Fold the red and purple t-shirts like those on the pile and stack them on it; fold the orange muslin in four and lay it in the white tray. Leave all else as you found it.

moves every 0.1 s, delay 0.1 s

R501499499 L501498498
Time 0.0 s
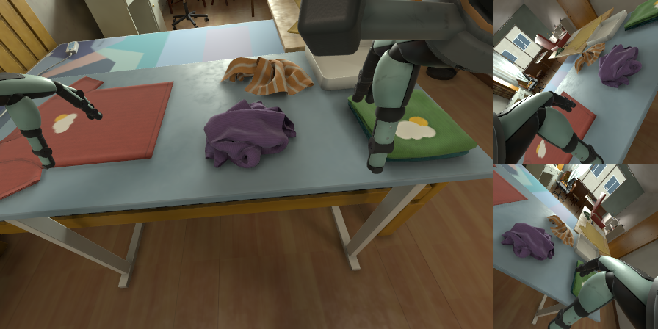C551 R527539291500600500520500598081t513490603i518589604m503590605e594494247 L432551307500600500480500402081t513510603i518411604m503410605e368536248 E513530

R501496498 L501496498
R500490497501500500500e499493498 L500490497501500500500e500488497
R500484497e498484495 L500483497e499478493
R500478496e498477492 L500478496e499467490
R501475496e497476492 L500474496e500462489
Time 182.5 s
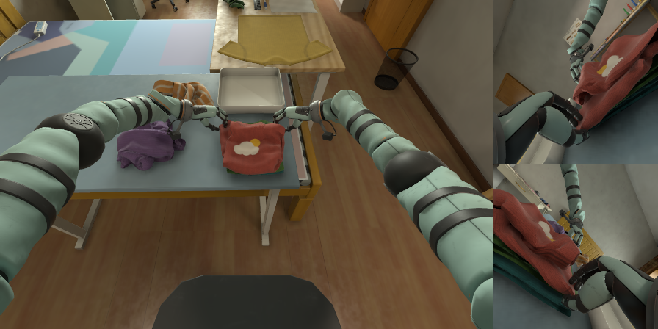C556 R527636376461591512413459527016t513525605i518554605m503553605e573583299 L477635377539591513413541471013t513473605i517448605m503449606e429569304 E500550

Rt500505500i500495500m500496501 L502502499t500495500i500504501m500502500
Rt500505500i500495500m500496501 L501502499499500500500t500495500i500505500m500500499
Rt500505500i500499500m500501500 Lt500494499i500507499
Rt500505500 Lt500494499i500508499
Rt500506500 Lt500494500i500503499
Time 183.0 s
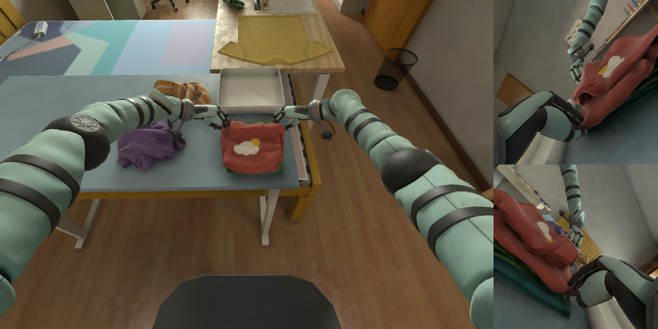C556 R527635377461591513413459527007t513531605i518551606m503550605e572583299 L478635377539591513414541471004t513467605i517452606m503450605e431570305 E500550

Rt500506500
Rt500507499m500501500 Lt500494500
Rt500507499 Lt501492498i500508498m500501500
Rt501513495i499491497m500497499 Lt502481492i499517494m501506498
Rt502523489i499484494m500493498 Lt504471485i498525490m501510496
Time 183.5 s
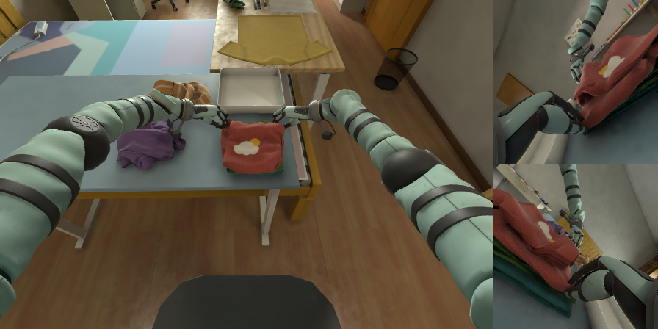C556 R527635376461591512413459527004t513536605i518553606m503553605e572583299 L478635377539591513414541471000t512464605i518451607m503450605e430570305 E500550

Rt504530483i499478491m501490497 Lt504468483i497526488m501511495
Rt504527484i499479491m501490496 Lm500509496
Li497525488
hold
hold
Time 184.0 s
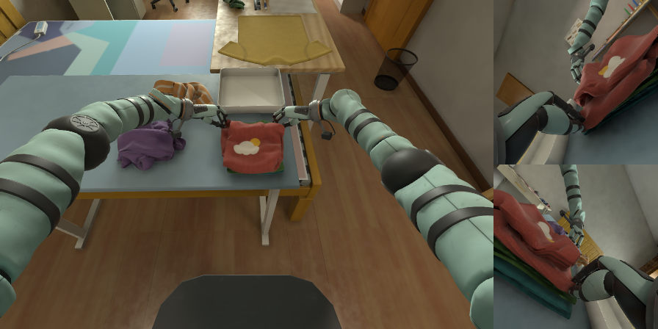C556 R527635376461591512413459527000t511540603i515552605m504551604e572583299 L478635377539591513414541471000t511462605i518454607m503454604e431570305 E500550

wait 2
R500503499 L501502498
R499501499 L501500498500500501500
R499498499 L502497498500500502500
R499494498499500498500m500492497 L502493498
R499490498 L501490498499500502500
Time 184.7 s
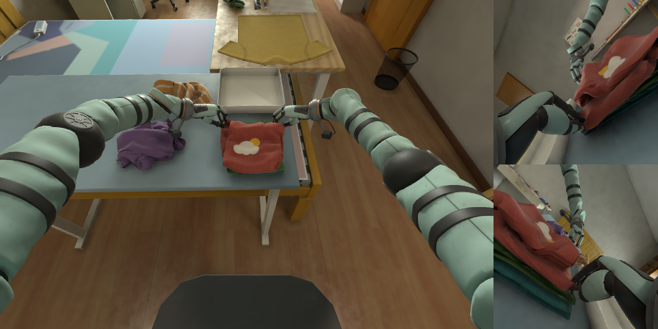C556 R526635376461591512413460527000t511540603i515552605m504550604e574583298 L478634376538592513413540471000t511462605i519455606m503454604e428567304 E500550

R498488498500500498500 L501488498499500502500
R498487498500500497500 L502487498499500502500
R496487498499500497500e504491504 L503488498499500503500
R494488499499501497500e501490505 L505488499499500504500
R493489499499500496500e498492505 L507489499499500504500
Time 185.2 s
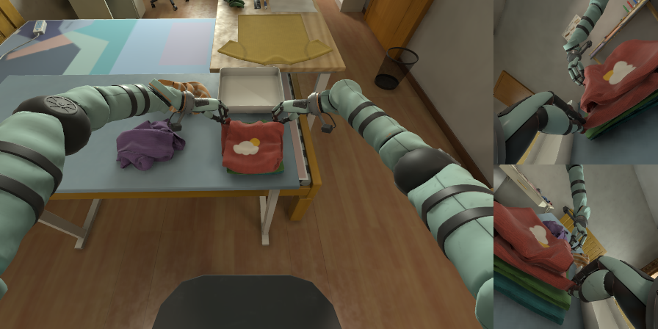C556 R525629376466594511411465528000t511540603i515551605m504550604e578580298 L479629376533594511411535470000t510461604i518456606m503454604e427559306 E500550

R491490499499500496500e494492505 L509490499499500504500
R491493499498500496500e491493506 L510492500499500504500
R490495500498500496500 L511495500498500504500
R490498501499500495500 L512499500498500505500
R490499501499500495500 L512500500499500505500
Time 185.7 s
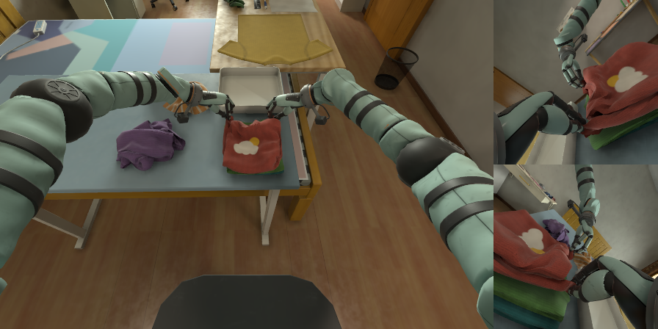C556 R520626376474596508408472529000t511540603i515551605m504550604e575577301 L484626377526596509409527469000t510461604i518456606m503454604e433556307 E500550

R490500500498500495500 L511500501499500505500
R491502500499500495500 L509502500499500505500
R493503500499500495500 L508504499499500504500
R495504499499500496500 L506505499499500503500
R496504498499500497500 L504506499499500503500
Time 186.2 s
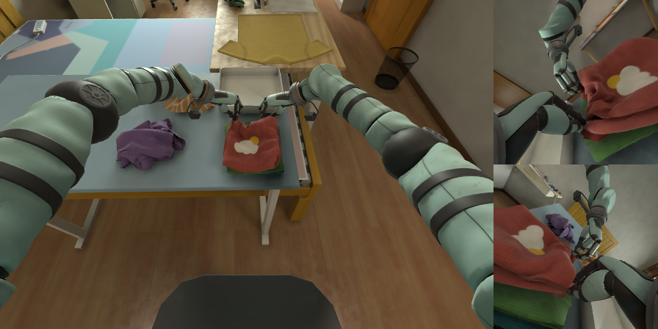C556 R516628377482598505406482529000t511540603i515551605m503550604e567574303 L489628378518598506407519469000t510461604i518456606m503454604e442559307 E500550

R497504498 L503505498
R498503498500500499500 L502503497500500501500
L500501497500500501500
hold
hold
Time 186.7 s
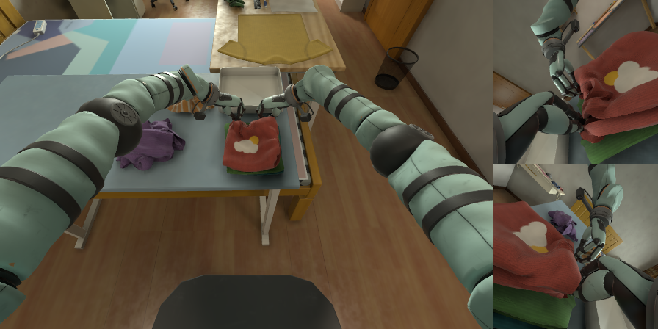C556 R515631378485599504406484529000t511540603i515551605m503550604e564574303 L490631379515599505406516469000t510461604i518456606m503454604e447564306 E500550

hold
R500498498
L499498495
hold
hold
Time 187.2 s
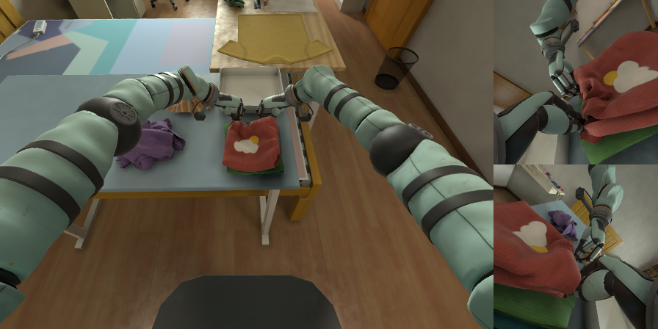C556 R515631378485599504406484529000t511540603i515551605m503550604e564574303 L490631379515599505406516468000t510461604i518456606m503454604e446562306 E500550

L499498496
hold
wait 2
R500499497
R500501497 L499500496
R500501497 L500501496
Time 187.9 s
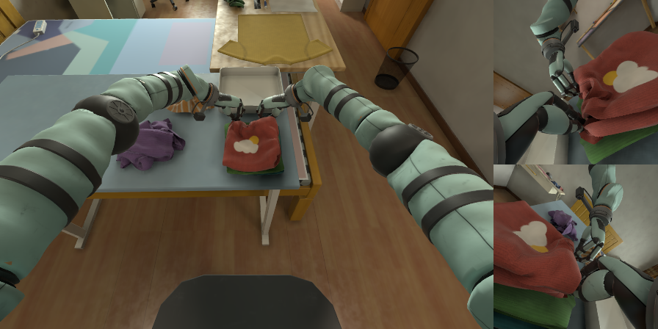C556 R515631378485599504406484529000t511540603i515551605m503550604e563574303 L490631379515599505406516468000t510461604i518456606m503454604e445563306 E500550

R500501497 L500501497
R500501497 L499501497
R500501498 L499501496
hold
hold
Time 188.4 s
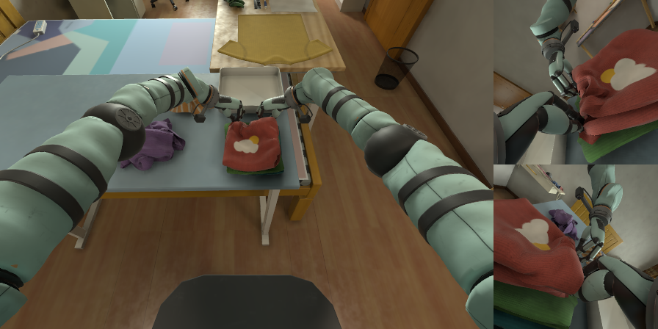C556 R515633378485599504406484529000t511540603i515551605m503550604e561574303 L490632379515599505406516468000t510461604i518456606m503454604e447565305 E500550

hold
Rt506524487 Lt506471485i497521489
Rt504515492i502485495m500495498 Lt505481491i498514494m501504498
R500497497t503498499i502496498m500501500 L499497497t503500498i499500498m501497500
R500496497t502485501i502503500m500504501 L499496497t503513500i500490500m501493501
R500496498t501483501i500505500m500505501 L500496497501500499500t505516500i502487500m501493501
R500496498t501483501i500507501m500504501 L500495497t506517501i501488500m500494501
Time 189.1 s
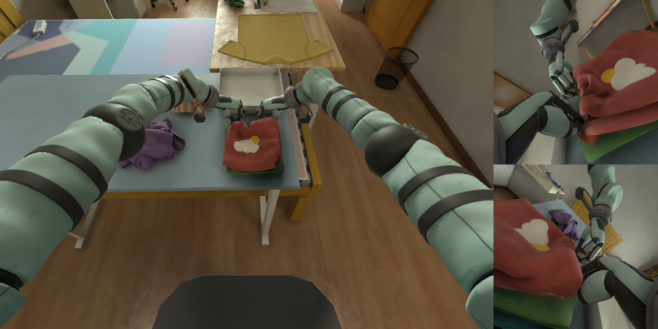C556 R515632378485599505406484529005t512534603i518551605m503552605e561574303 L490632379515599505406516469003t510466604i517452605m503449605e447565306 E500550

R500495497501500501500t500492501i500503501 L499495497t502509500i500495499m500497500
Rt500498500i500501500 L499496497t500502500m500499500
R500497497 Li500501500
Rt500502500 L499497496500500499500t499498500i500499500
R500497497 Lt500493499i500502500m500502500
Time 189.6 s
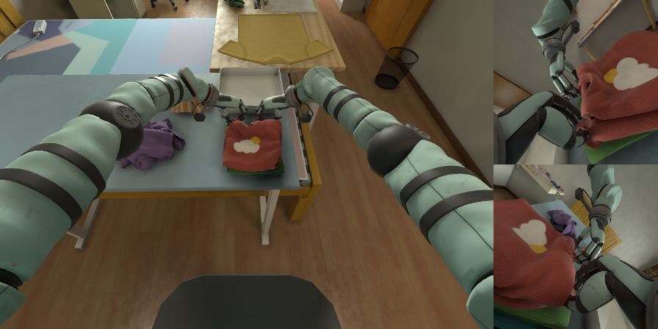C556 R515631378484599505406483529019t513523604i518555605m503555605e562574303 L490631379516599505407517469020t513477604i518444605m504445605e446564306 E500550

R500497497 Lt501489497i500506498m500504498
Lt501487496i500508498m500504498
Lt501492498i500505499m500503499
Lt500498500i500501500m500501500
Lt500502502i500499501m500500501
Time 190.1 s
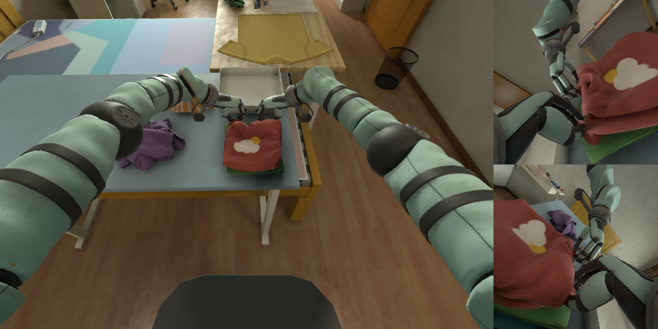C556 R515631378484599505406483529018t513524604i518555605m503555605e562574303 L490631379517598505407518469002t514465601i518451603m504449604e446564306 E500550

R500497496 L500497496t499504502i500498501
R500497495
L500497496t500503501
hold
Lt500502501i500499501
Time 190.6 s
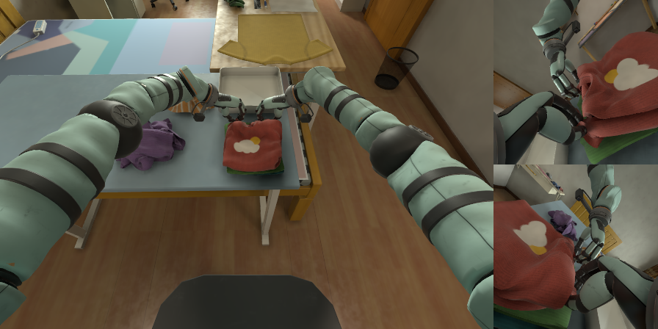C556 R515631378484599505406483529018t513524604i518555605m503555605e564574303 L490631379517598505407518469008t513469604i518449604m504448604e446564306 E500550

Lt500507501i500496501m500497501
R500497499500501501500 L499496498500499500500
R500495501500502502500 L499494500501498499500
R501492504501504502500 L498492503501497498500
R502489508502505503500 L497489506501495497500
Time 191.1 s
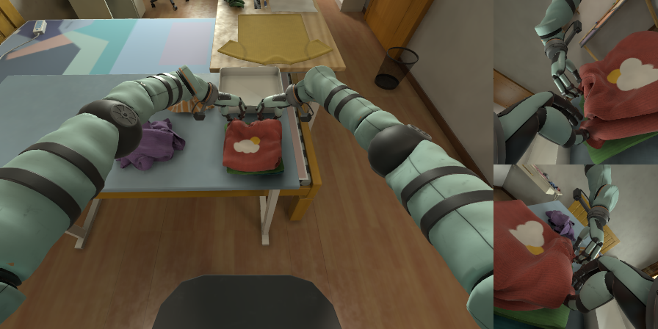C556 R515630380482598506407481532018t513524604i518555605m503555605e563574303 L490630381518598506408519466018t513476604i518445605m504446605e447565305 E500550

R503486507502506503500 L496486505502494496500
R504483503501506503500 L495483502502493497500
R507481500501506502500 L493481498501494498500
R509479497501505501500 L490479496500496499500
R511480495500504501500 L489479495500497499500
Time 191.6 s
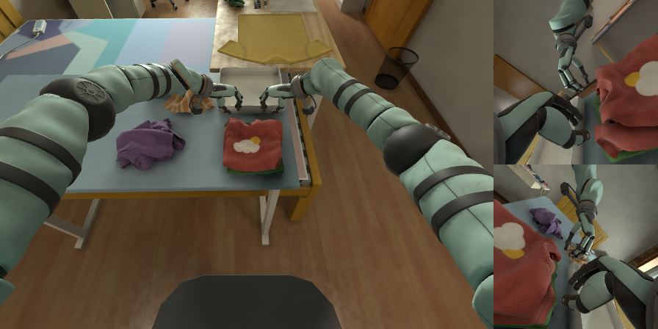C556 R518621382479597510412476541018t513524604i518555605m503555605e573573302 L487621383521597511413524457018t513476604i518445605m504446605e436553308 E500550

R512481495500503501500e519492498 L488480494500497500500
R513484495500502500500 L488483494500497500500
R513487494500502500500 L487487494500498500500
R513489492 L486489492500498500500
R513490490500501500500 L486490489
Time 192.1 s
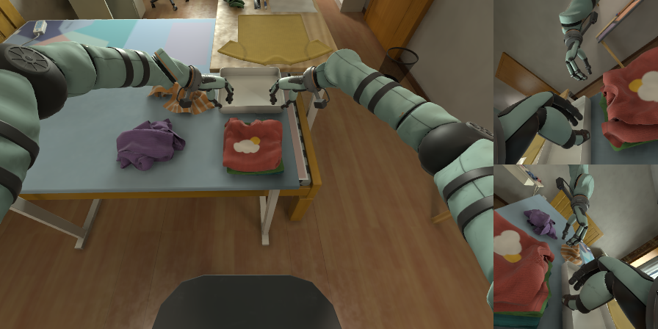C556 R525614380479597511414476545018t513524604i518555605m503555605e584570300 L480614381521597512415524453018t513476604i518445605m504446605e425542306 E500550

R514491488500501500500 L486491487
R515492486500501500500 L486492484499499500500
R514493485500501500500 L486493484
R513495485 L487495485500499500500
R511497488499501501500 L489497487
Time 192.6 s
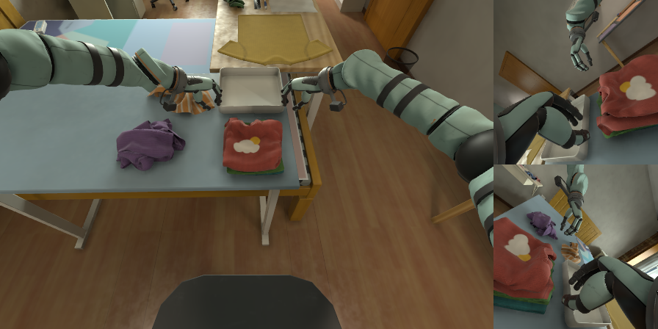C556 R533611374479597512415476547018t513524604i518555605m503555605e596568295 L472611373521597513416524451018t513476604i518445605m504446605e414535303 E500550

R508498491 L492498489
R505499493500500500500 L495498493
L497498497
hold
hold
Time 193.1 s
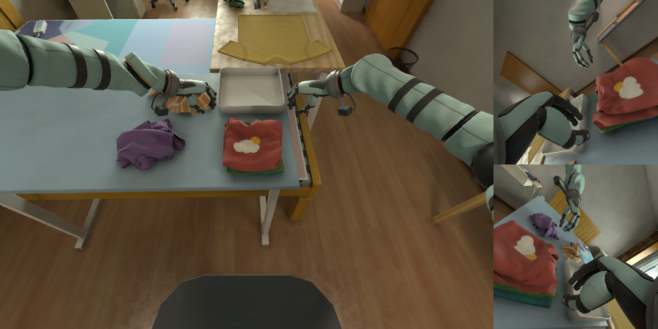C556 R535611371479597512415476547018t513524604i518555605m503555605e600569293 L470611371521597512416524451018t513476604i518445605m504446605e411534301 E500550

hold
hold
hold
R500498500 L501499500
R500498501 L501500501
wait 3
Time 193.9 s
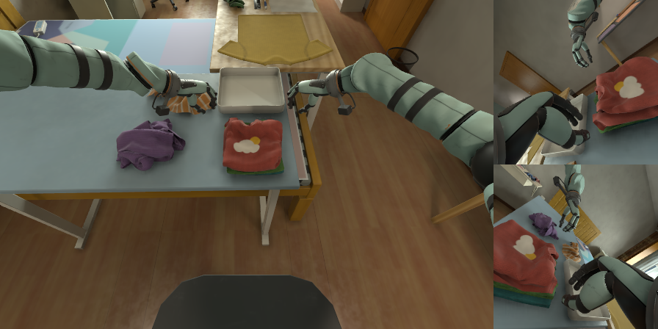C556 R535611372479597512415476547018t513524604i518555605m503555605e599569293 L470611371521597512416524451018t513476604i518445605m504446605e412535301 E500550

R497499498t500496500i500504500m500504500 L502498498t500504500i500497500m500496500
R495499497500499500500t500490500i500510500m500510500 L506498498500501500500t500509500i500491500m500491500
R492499496500498500500t500487500i500512500m500512500 L511500498500502500500t500512500i500489500m500488500
R490500495500498500500t500490500 L515501499500502501500t500509500
R489502495500497500500 L517501498499503501500
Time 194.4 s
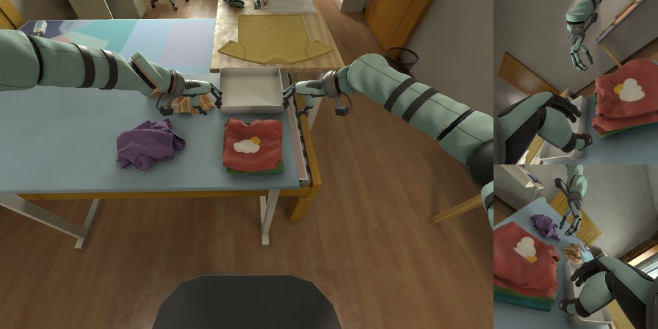C556 R532612371479597511414476546040t513513604i518566605m503566606e598569294 L475612371520597512415524453039t513486605i518435606m504435606e415535303 E500550

R489503495500497500500 L518502498499503501500
R489504495500497500500 L517503498500503501500
R489504495500496501500 L516504497500503500500
R491505496501496501500 L514505498500503500500
R492506496501497500500 L511505498500503501500
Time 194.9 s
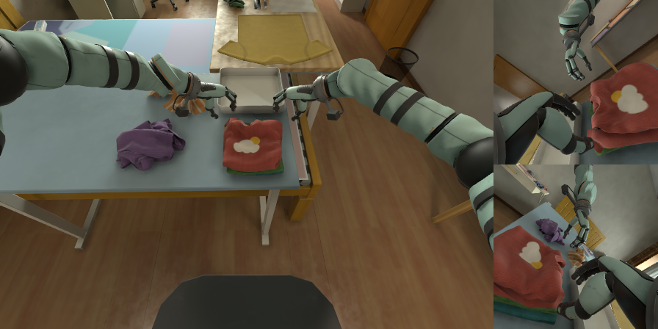C556 R526615369477597510412475539044t513511604i518567605m503567606e595572295 L484614371520598509412522457042t513488605i518434606m504433605e422537305 E500550

R494507497500497500500 L508506498500504501500
R496508498500497500500 L506506498500503501500
R497508498500498500500 L503507499500502501500
R499508498500499500500e495503502 L501508499500502500500
R500509498 L500509499
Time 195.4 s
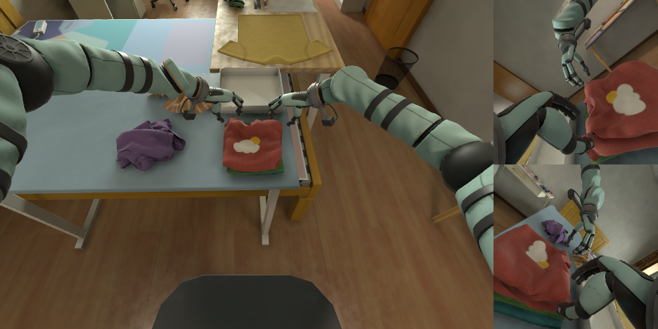C556 R524620368477597509410475536044t513511604i518567605m503567606e592574295 L487619370519598508410520462042t513488605i518434606m504433605e426541307 E500550

R500511499 L499510498
R500512499 L499509498
R499511498 L500508498
R500508498 L500507498
R500505499 L500505499
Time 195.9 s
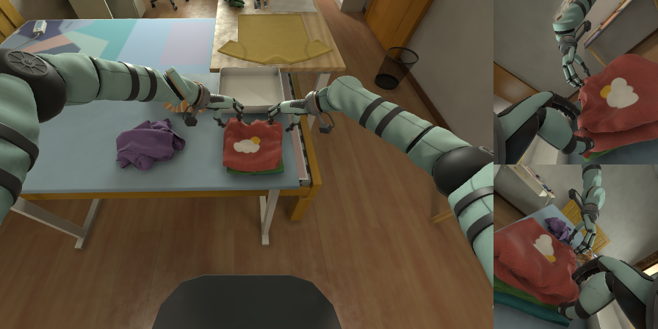C556 R525626368477597509410475536044t513511604i518567605m503567606e590578294 L487624370519598508410521462042t513488605i518434606m504433605e427546307 E500550

hold
hold
hold
R498499499501500501500t500506500i500495500m500494500 L500498499501500499500t500493500i500505500m500505500
R497499499501500503500 L501498499501500498500
R497498500502500504500i500495500 L502499500501500497500i500506500m500505500
